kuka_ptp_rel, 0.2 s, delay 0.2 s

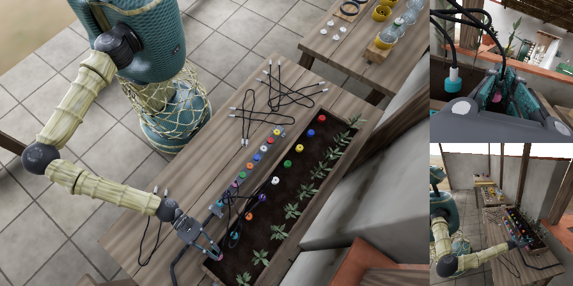R joints 96 79 68 99 -33 28 125, 880 -619 132, 100 -7 0, -7 -100 0, 11. Torso joints 521. Camera 930 -606 1100, -28 30 -91, 81 59 -5

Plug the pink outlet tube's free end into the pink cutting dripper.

PTP_REL {A1 0.23, A2 -0.07, A3 -0.20, A4 0.03, A5 0.81, A6 0.02, A7 -0.60}
GRIP(26.3)
